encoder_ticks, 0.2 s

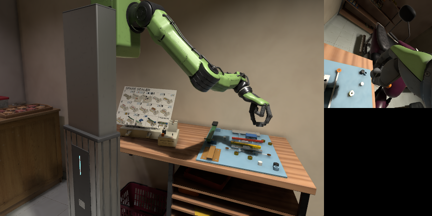R joints 3 46 87 -99 89, 370 -576 1011, -13 -13 -98, -12 -98 15, 24, tips 15 27 124, 24 66 125, 6 65 125, -10 43 56. Torso joints 900. Base. Camera -597 -749 1235, 78 59 -20, 61 -79 4
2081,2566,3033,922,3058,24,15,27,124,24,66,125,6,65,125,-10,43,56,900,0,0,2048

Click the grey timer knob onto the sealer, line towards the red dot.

1964,2575,3169,962,3018,9,16,34,123,24,61,124,6,61,123,-10,43,56,900,0,0,2048
